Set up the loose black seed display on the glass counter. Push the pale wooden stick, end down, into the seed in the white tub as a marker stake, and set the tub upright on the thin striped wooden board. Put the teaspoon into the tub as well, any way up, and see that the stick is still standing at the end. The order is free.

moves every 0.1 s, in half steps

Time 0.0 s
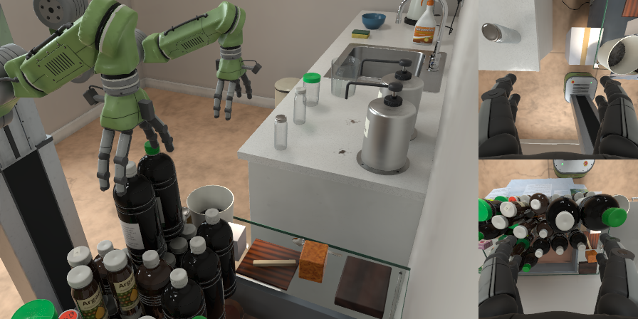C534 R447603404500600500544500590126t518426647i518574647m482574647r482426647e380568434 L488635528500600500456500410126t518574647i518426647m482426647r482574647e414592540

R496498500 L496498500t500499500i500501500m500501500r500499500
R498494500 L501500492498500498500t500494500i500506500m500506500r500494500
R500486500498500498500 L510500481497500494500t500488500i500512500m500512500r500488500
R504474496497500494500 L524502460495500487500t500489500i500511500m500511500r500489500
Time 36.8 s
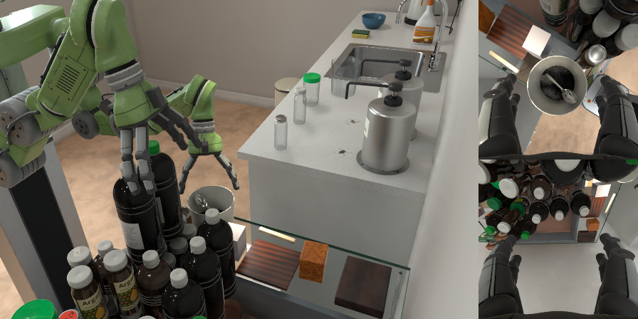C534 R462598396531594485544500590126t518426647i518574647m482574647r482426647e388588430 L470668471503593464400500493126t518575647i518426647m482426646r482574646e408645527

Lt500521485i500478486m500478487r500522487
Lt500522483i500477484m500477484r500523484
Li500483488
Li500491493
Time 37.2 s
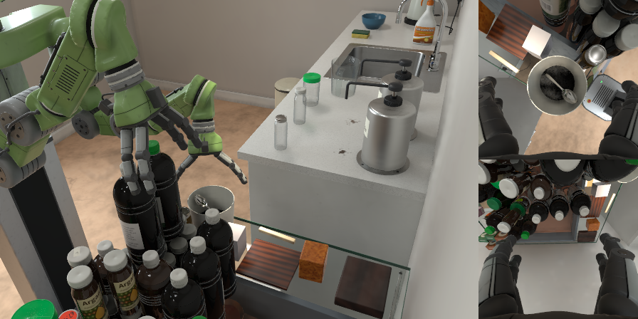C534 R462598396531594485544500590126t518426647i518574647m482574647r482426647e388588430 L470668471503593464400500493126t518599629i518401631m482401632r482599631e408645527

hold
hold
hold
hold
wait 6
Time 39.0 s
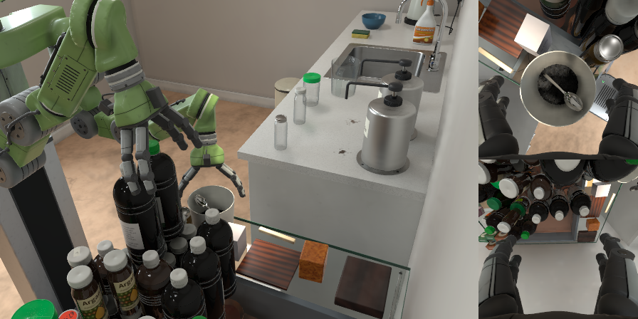C534 R462598396531594485544500590126t518426647i518574647m482574647r482426647e388588430 L470677471502593464400500494126t518589637i518412638m482412637r482588638e407651527

L498526502t500496503i500504503r500497503
L498518502m500502502r500497502
L498510502m500502501
Lt500494503i500509504m500509504r500490505
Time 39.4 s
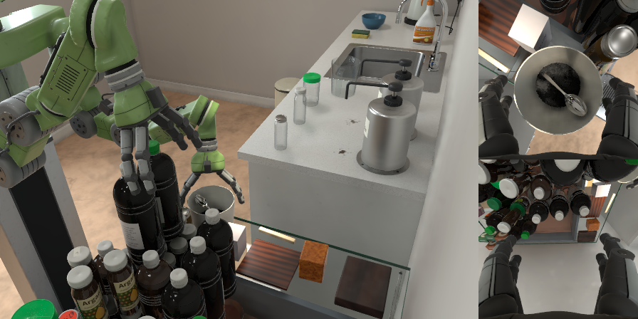C534 R462598396531594485544500590126t518426647i518574647m482574647r482426647e388588430 L470682471502593464400500494126t518585640i518416640m482415640r482584640e406654528

L498500500t500501500i500501500m500501500r500501500
Lt500497501i500506502m500505502r500495502
Lt500500501i500498499m500497499r500501500
Lt500496503i500500501m500500501r500497502
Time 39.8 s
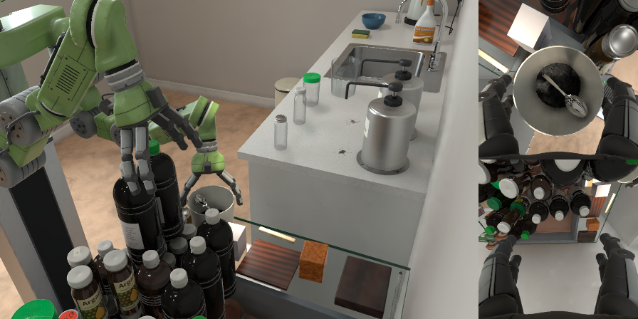C534 R462598396531594485544500590126t518426647i518574647m482574647r482426647e388588430 L470682471502593464400500494126t518582642i518421642m482420642r482579643e406654528

Lt500496503
Lt500494503m500502502r500497502
Li500503502m500503502r500496502
Lt500497502i500504503m500504503r500496503
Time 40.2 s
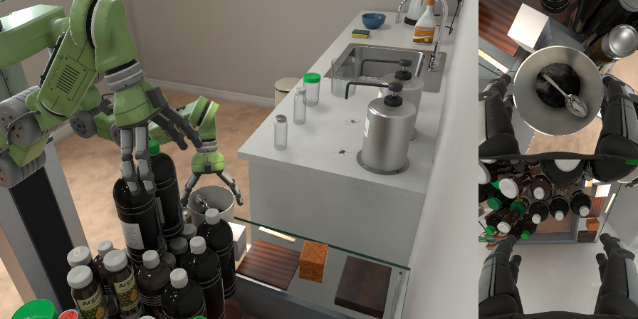C534 R462598396531594485544500590126t518426647i518574647m482574647r482426647e388588430 L470682471502593464400500494126t518576645i518420643m482420643r482577645e406654528

Lt500498501m500505503r500496502
Lt500498501i500505503m500505503r500495501
Lt500497501i500507502m500506502r500494501
Li500507501m500506501r500501500
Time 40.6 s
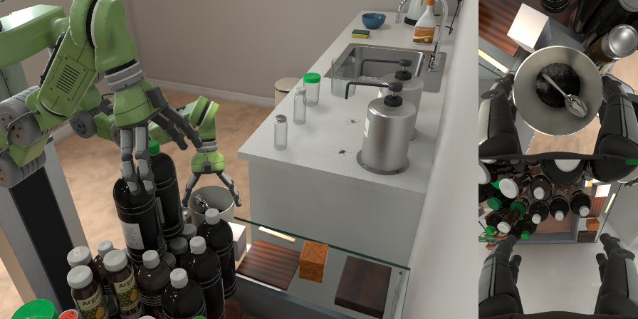C534 R462598396531594485544500590126t518426647i518574647m482574647r482426647e388588430 L470682471502593464400500494126t518573647i518426646m482426647r482571647e406654528

Lt500497500i500505500m500505500
Lt500501500i500499500m500504500
Lt500502499m500504500
Lm500505500e511528495
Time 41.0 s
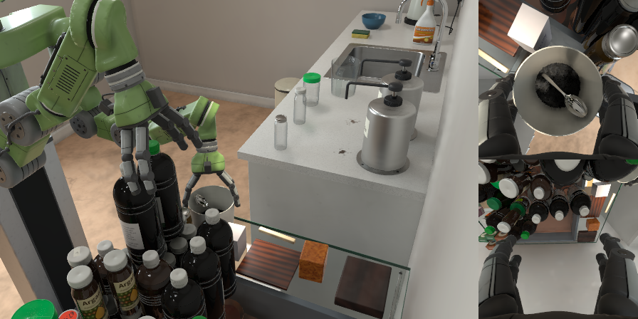C534 R462598396531594485544500590126t518426647i518574647m482574647r482426647e388588430 L470682471502593464400500494126t518574647i518427646m482432647r482574646e406654528

Lt500495502i500509503m500506502r500493503e511528495
Lt500489503i500517503m500512503r500485504
Lt500485504i500522504m500519504r500479505
Li500519504m500519504r500482505
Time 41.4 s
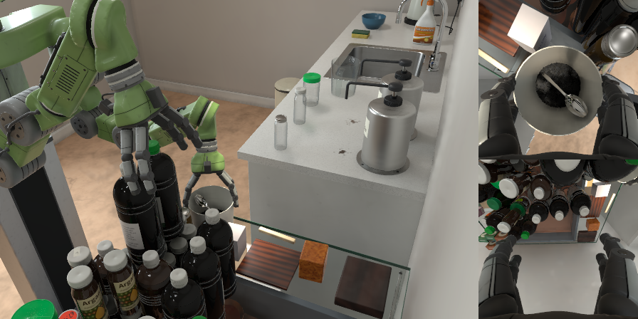C534 R462598396531594485544500590126t518426647i518574647m482574647r482426647e388588430 L470682471502593464400500494122t519570647i518432647m482434647r482569648e407656527

L498496502m500520504r500486504
L498492502r500488504
L498482502m500519503
L498470502
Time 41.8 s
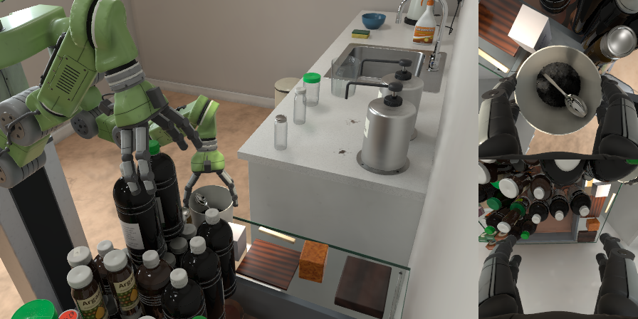C534 R462598396531594485544500590126t518426647i518574647m482574647r482426647e388588430 L470681471502593464400500494120t519570648i518433648m482436648r482568648e407655527

L498456502e511478493
L498444502e515472493
L498442500
L498448500
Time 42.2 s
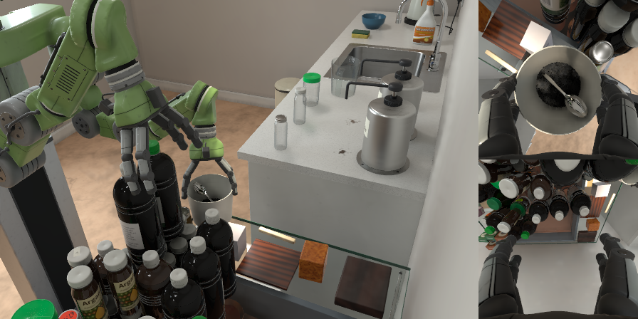C534 R462598396531594485544500590126t518426647i518574647m482574647r482426647e388588430 L470672471503593464400500494120t519570647i518433648m482436648r482568649e409649526

L498462502
L498474502
hold
hold
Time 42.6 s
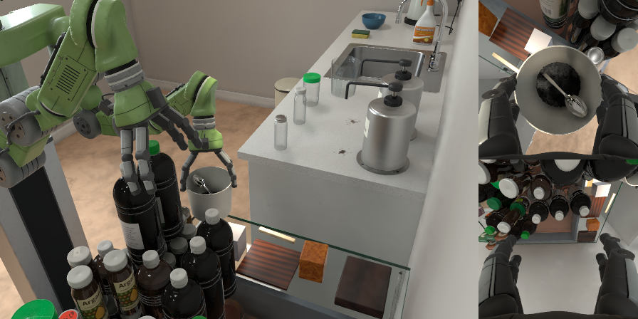C534 R462598396531594485544500590126t518426647i518574647m482574647r482426647e388588430 L470665471502593464400500494120t519570648i518433648m482436648r482568649e409645526

L498498502
hold
hold
hold
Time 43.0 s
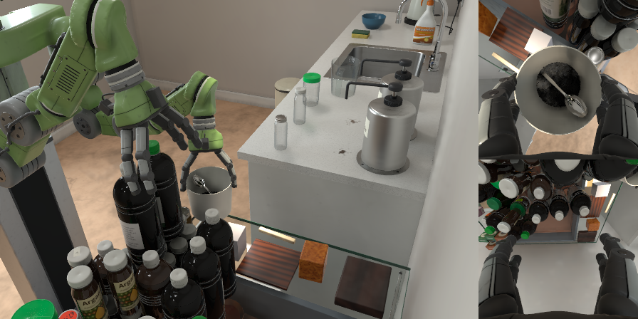C534 R462598396531594485544500590126t518426647i518574647m482574647r482426647e388588430 L470665471502593464400500494120t519570648i518433648m482436648r482568649e409645526

hold
hold
hold
hold
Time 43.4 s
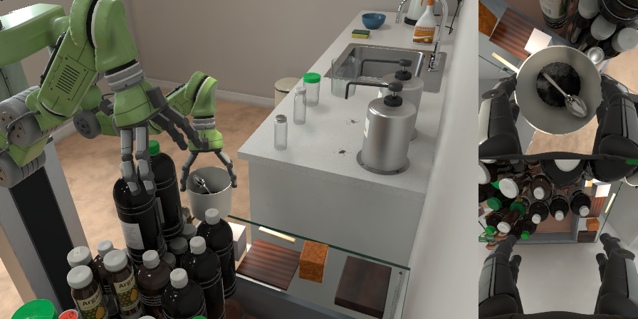C534 R462598396531594485544500590126t518426647i518574647m482574647r482426647e388588430 L470665471502593464400500494120t519570648i518433648m482436648r482568649e409645526

hold
hold
Li500518503m500517503r500488503
hold
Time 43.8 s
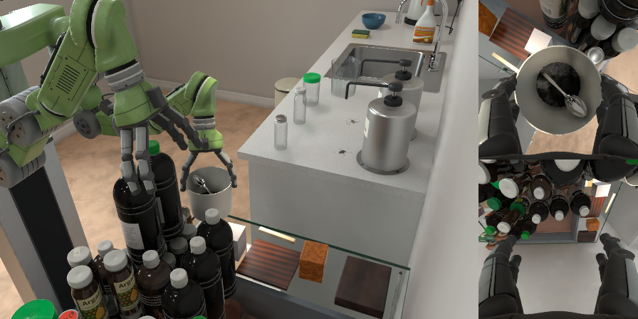C534 R462598396531594485544500590126t518426647i518574647m482574647r482426647e388588430 L470665471502593464400500494120t519570647i518434648m482436648r482568648e409645526

hold
L504490498500494500500
L513482493500488500500
L528472483498480500500
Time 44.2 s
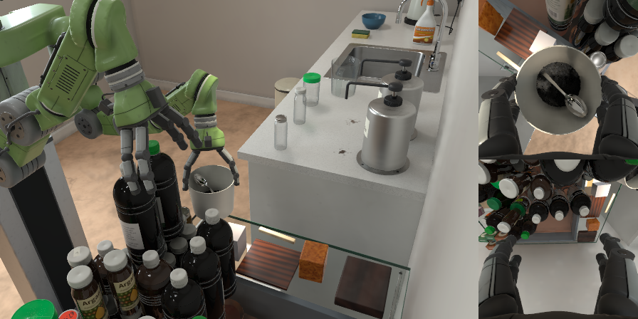C534 R462598396531594485544500590126t518426647i518574647m482574647r482426647e388588430 L472663470504593464401500489120t519570647i518434648m482436648r482568648e411644525

L541466472498472500500
L551472457500470498500
L556484445500470498500
L559492438498470498500
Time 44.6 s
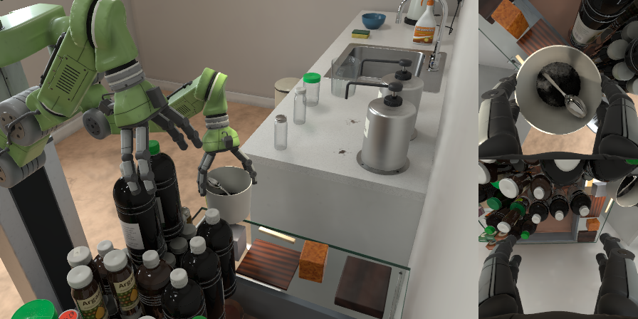C534 R462598396531594485544500590126t518426647i518574647m482574647r482426647e388589430 L485659459512593466406499466120t519570647i518434648m482436648r482568648e418638518

Re504498498 L559494436498470498500e543480450
L559496436498470498500
L559496436498470498500
L559494436498470496500
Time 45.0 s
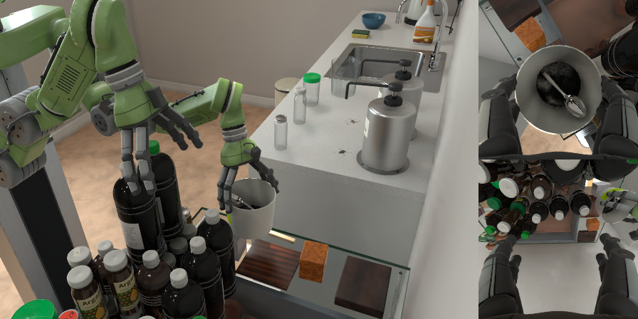C534 R462598396531594485544500590126t518426647i518574647m482574647r482426647e388588430 L497659447518593469415499448120t519570647i518434648m482436648r482568648e427630507

L554502439498472496500
L541522456498480498500
L525544472498486498500i501518504r501489503
L511556489
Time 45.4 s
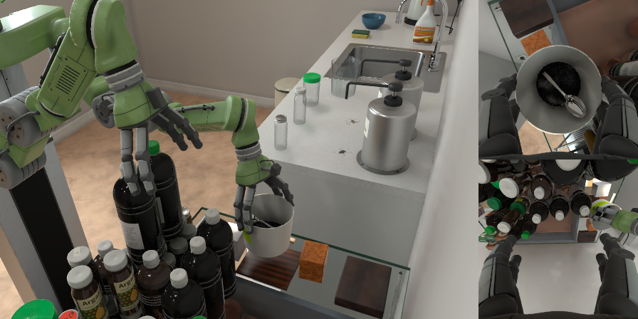C534 R462598396531594485544500590126t518426647i518574647m482574647r482426647e388588431 L507664436523593473424499435120t519570647i518434648m482436648r482568648e432623500

L502558498
L498560504
L496552504
L496536504
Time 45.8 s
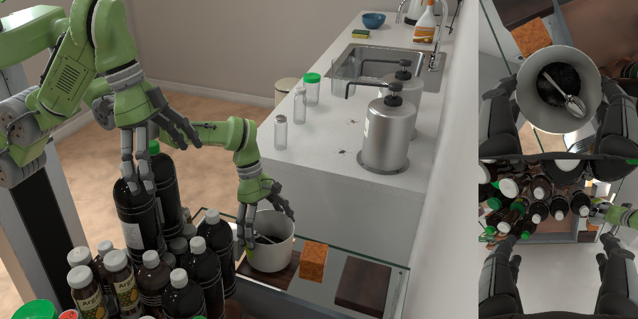C534 R462598396531594485544500590126t518426647i518574647m482574647r482426647e388588431 L508678436524593472425500434120t519570647i518434648m482436648r482568648e432630500

L496522502
L498508502
L496506502t499491502i501514503m501512502r501492502
L496502504t500497501i500505501m500504501r500497501
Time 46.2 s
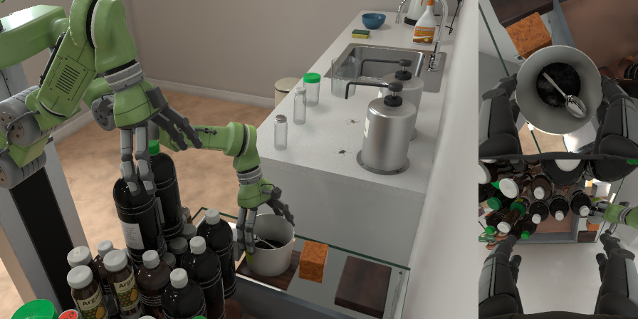C534 R462598396531594485544500590126t518426647i518574647m482574647r482426647e388588430 L508680435524593472425500434121t519570647i518434648m482436648r482568648e431632500

Lt500501500i500499500m500499500r500500501
Lt500501500i500499500m500499500r500501500
Lt500501501i500499501m500499501r500501500
Lt500501501i500499501m500499501r500501500
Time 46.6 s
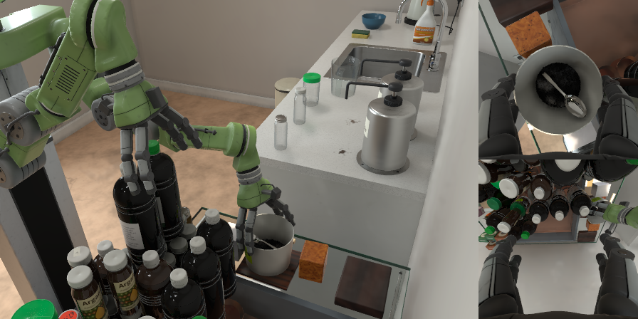C534 R462598396531594485544500590126t518426647i518574647m482574647r482426647e388588430 L508680436524593472425500434126t519574647i518430648m482433648r482572647e431632500

Lt500505499i500495499m500493499r500505498
Lt499509495i500490495m500487495r500511494
Lt499508494i500490494m500487494r500512492
Lt499503497i500494496m500492496r500506496
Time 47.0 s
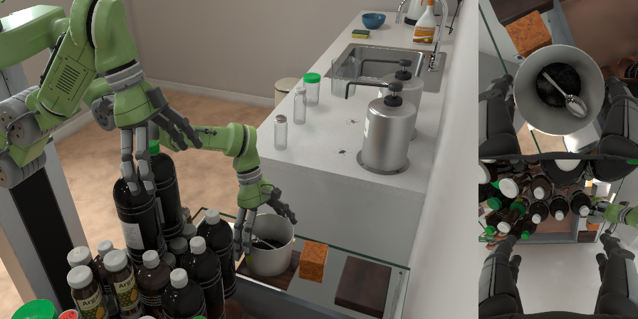C534 R462598396531594485544500590126t518426647i518574647m482574647r482426647e388588430 L508681436524593472425500434126t519582643i518422644m482422645r482581643e431632500

Lm500497498r500501500
Lt500498501r500498502
hold
hold
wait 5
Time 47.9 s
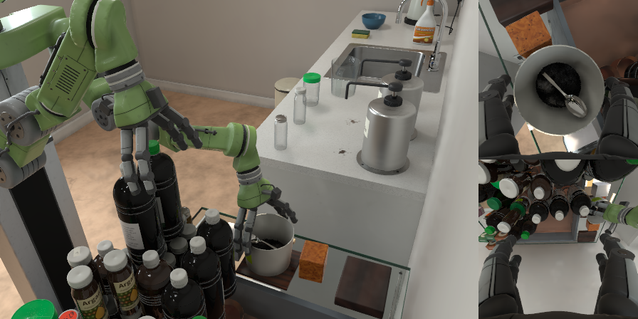C534 R462598396531594485544500590126t518426647i518574647m482574647r482426647e388588430 L508681436524593472425500434126t518581643i518419642m482419643r482581643e431632500

hold
hold
L496490504
L493478505
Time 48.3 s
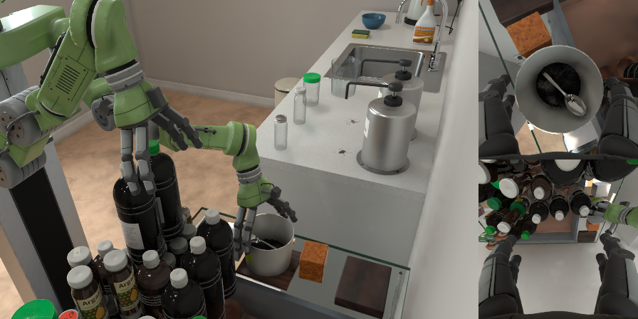C534 R462598396531594485544500590126t518426647i518574647m482574647r482426647e388588430 L507680436524593472425500434126t518581643i518419642m482419643r482581643e431632500

L491460507
L489444511t500498502i500501501m500503502r500495503
L488436523502504496500t500495503i500503502m500505503r500493504
L488438539507512491500t500493504i500506504m500508504r500491504
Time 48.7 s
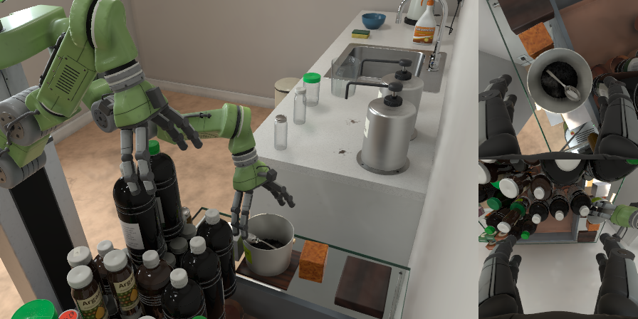C534 R462598396531594485544500590126t518426647i518574647m482574647r482426647e388588430 L506667439526593473423503436126t518578645i518421644m482422645r482576646e430630501

L487456565512524481500t500489502i500511503m500512502r500488501
L489476587517534472500t500490501i500512502m500512501r500487500
L489490593521542468500i500511501m500511500r500489499
L490496583525548468500i500511500m500512500r500489500
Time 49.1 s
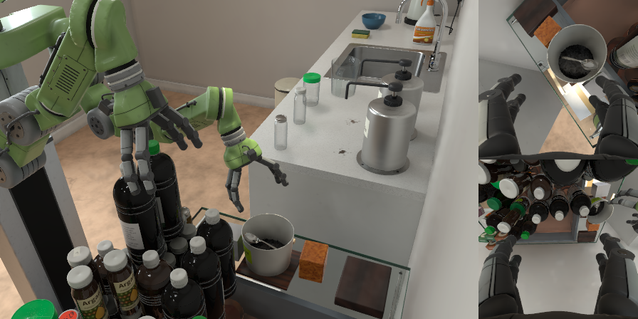C534 R462598396531594485544500590126t518426647i518574647m482574647r482426647e388588430 L504662455537590475413523456117t518567647i518434647m482436646r482562647e424640510

L490506561527550471500t500496500i500512500m500512500r500488500
L490512541527552473500t500492500i500512500m500512500r500487500
L489514529529554475500t500490500i500512500m500512500r500488500
L490516523528552477500t500490500i500512500m500512500r500488500
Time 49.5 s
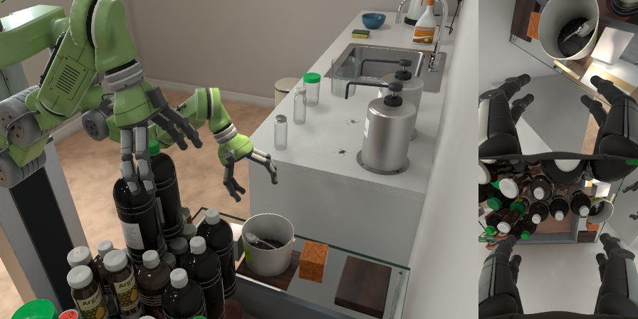C534 R462598396531594485544500590126t518426647i518574647m482574647r482426647e388588430 L502665466547585476413549505091t518557647i518450647m482452646r482546646e418651516

L488516521528552477500t500491500i500512500m500512500r500488500
L488516523528552477500t500491500i500512500m500512500r500488500
L490514523526552477500t500491500i500512500m500512500r500488500
L490514523527554475500t500490500i500512500m500512500r500488500
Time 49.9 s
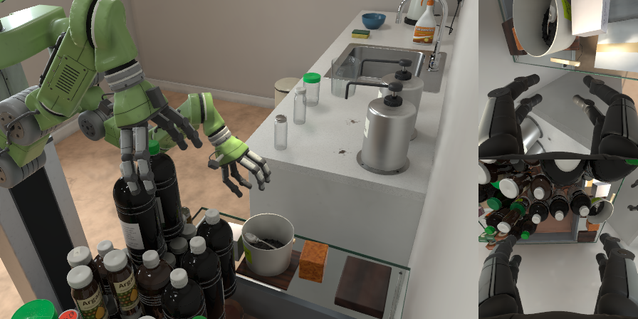C534 R462598396531594485544500590126t518426647i518574647m482574647r482426647e388588430 L500668469552582474430558542068t518547647i518463647m482465647r482533647e413659520

L490514523527554475500t500490500i500512500m500512500r500488500
L490514521526552477500t500489500i500512500m500511500r500495500
L490516517529552475500t500488500i500505500m500505500r500495500
L490518515531552473500t500488500i500505500m500504500
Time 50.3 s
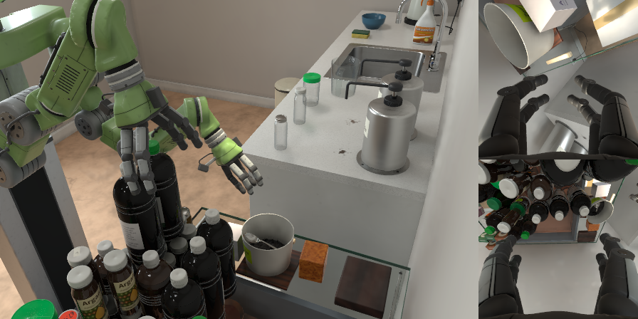C534 R462598396531594485544500590126t518426647i518574647m482574647r482426647e388588430 L498672474556577468471554579039t518531647i518476647m482477647r482523647e409667525

L491518509533548473500t500491500i500501500m500501500r500499500
L490520501533546473500t500497498i500508498m500507498r500493498
L490522497533546471500t500497500i500502500m500501500r500499500
L492524497533546469500t500497500i500502500m500502500r500498500
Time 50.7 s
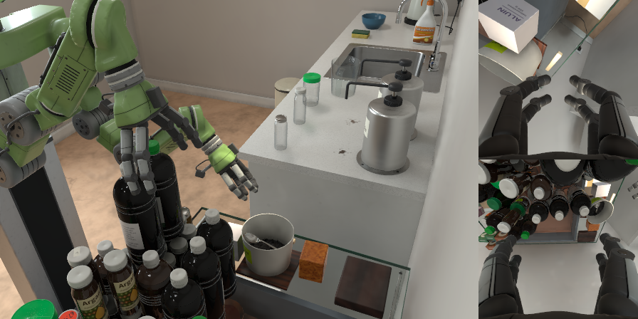C534 R462598396531594485544500590126t518426647i518574647m482574647r482426647e388588430 L497676474560572466512534593028t518524646i518480646m482481646r482519646e404673527

L494522497535546469500t500493499i500506498m500506498r500494498
L492522497533546471500t500498500i500499500m500498500r500501500
L495528491529540473500m500497501r500503501
L501536488524532478500
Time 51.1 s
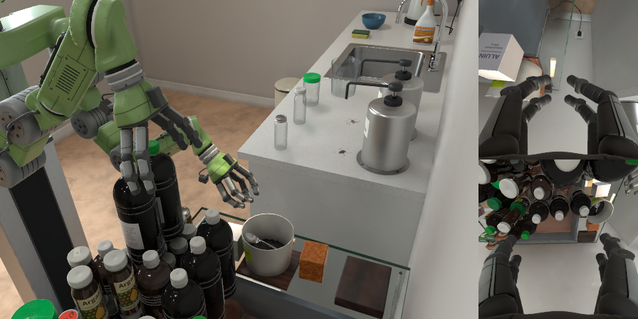C534 R462598396531594485544500590126t518426647i518574647m482574647r482426647e388588430 L496683473564568463545506589025t518521646i518480646m482480646r482520646e399678530

L506538482515520487500i500498501
L508536481
L508528485500502498500
L505514492
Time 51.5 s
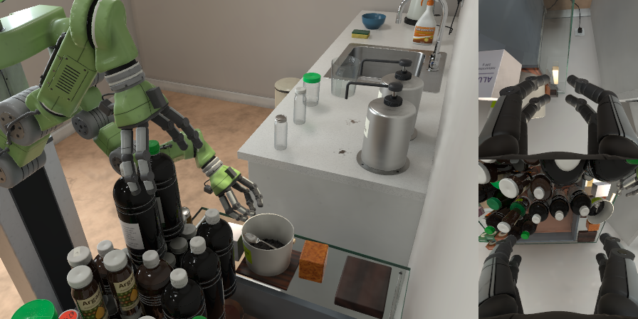C534 R462598396531594485544500590126t518426647i518574647m482574647r482426647e388588430 L498690469564567462551500586026t518521646i518479647m482480647r482521647e399680530

L500506498
hold
hold
hold
hold
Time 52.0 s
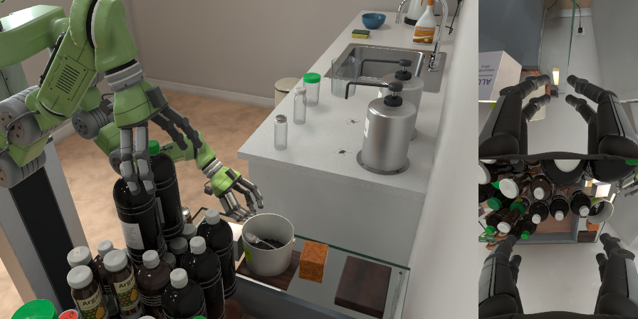C534 R462598396531594485544500590126t518426647i518574647m482574647r482426647e388588430 L498690469564567462551500586026t518521646i518479647m482480647r482521647e398680529

hold
hold
L502500498
L507506493
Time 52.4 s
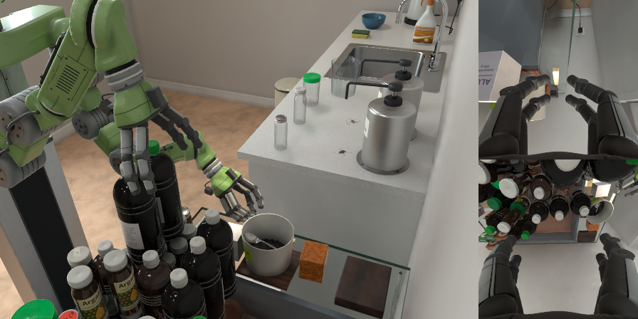C534 R462598396531594485544500590126t518426647i518574647m482574647r482426647e388588430 L499690469564567462551500586026t518521646i518479647m482480647r482521647e399680529

L516512485
L522518480500498502500
L522520478
L520520480
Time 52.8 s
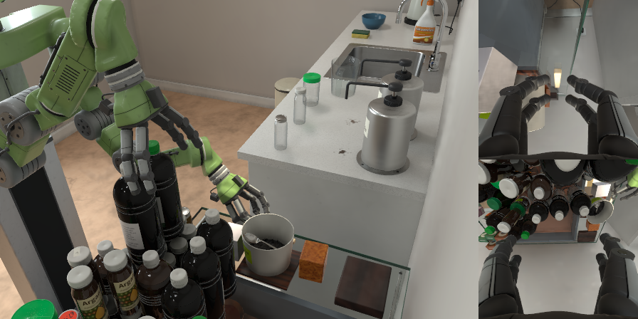C534 R462598396531594485544500590126t518426647i518574647m482574647r482426647e388588430 L504694464564567463550500586026t518521646i518479647m482480647r482521647e402679527

L515518487
L511516493
L506510497
L504504498
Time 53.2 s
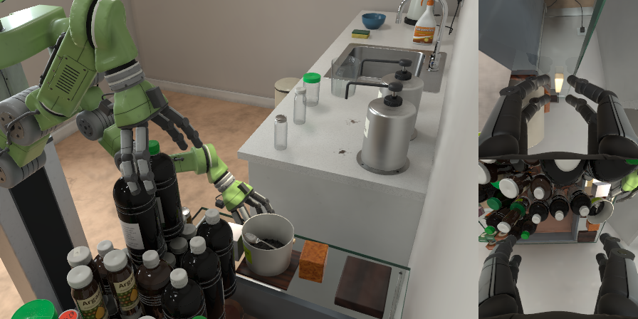C534 R462598396531594485544500590126t518426647i518574647m482574647r482426647e388588430 L506698462564567463550500586026t518521646i518479647m482480647r482521647e404678525

hold
hold
Lt500498500i500503500m500503500r500497500
Lt500495500i500505500m500505500r500495500
Lm500505500r500495500
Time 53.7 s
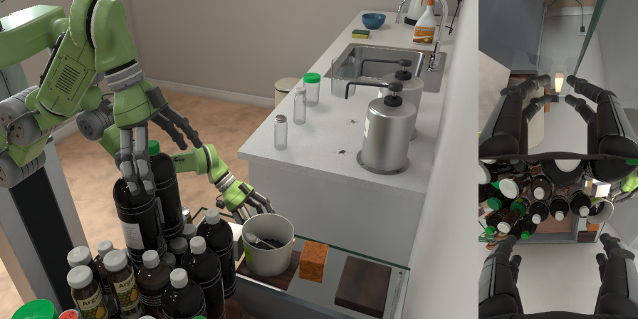C534 R462598396531594485544500590126t518426647i518574647m482574647r482426647e388588430 L507698462564567463550500586022t518519646i518481647m482482647r482519647e405678525

L498504502t500495500i500505500m500505500r500495500
Lt500495500i500505500m500505500r500495500
Lt500495500i500505500m500505500r500495500
Lt500495500i500505500m500505500r500495500
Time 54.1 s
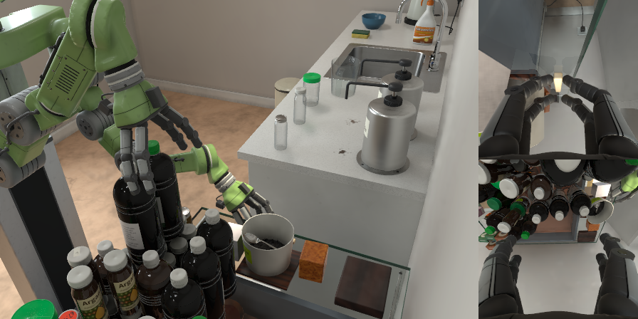C534 R462598396531594485544500590126t518426647i518574647m482574647r482426647e388588430 L507698462564567462550500586012t518513647i518485647m482488647r482513647e404678525

Lt501500500i500501500m500505500r500495500
Lt500501500m500505500r500495500
Lm500505500r500495500
Lt500495499i500507498m500505498r500495498
